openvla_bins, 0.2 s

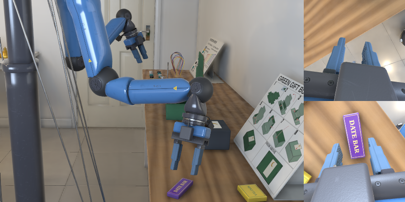R 91 187 997, -21 98 -7, -87 -15 47, 50. L -48 -212 1790, 38 85 36, -62 52 -58, 34. Base. Camera 1304, 2 -96 -27

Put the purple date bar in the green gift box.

125 144 127 128 128 128 137 128 128 128 128 128 128 93 128 128 128
